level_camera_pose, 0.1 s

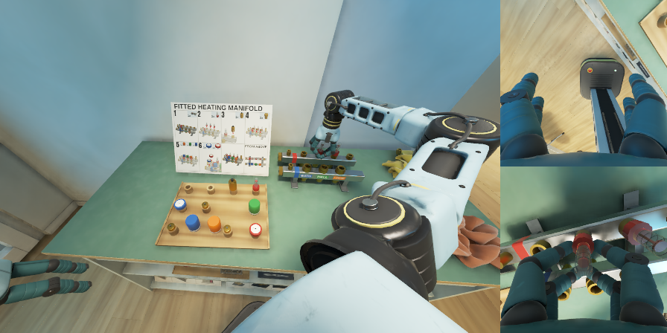R 294 445 543, 1 100 0, 95 -1 -33, 20, tips 18 -18 130, 19 18 131, -19 6 127, -19 -4 127. L -347 342 34, 0 100 0, 75 0 66, 112, tips 19 66 131, 19 -66 131, -19 -66 131, -19 66 131. Base. Head -41 44. Camera 550, 0 69 72, 100 0 0
R573611386501600500595499467020t500500500i500500500m500500500r500500500 L413586258500600500575500566112t500500500i500500500m500500500r500500500 B500500500 E500500

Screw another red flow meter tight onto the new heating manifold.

R572611386501600499586499448005t500525488i500461476m500473481r500527481
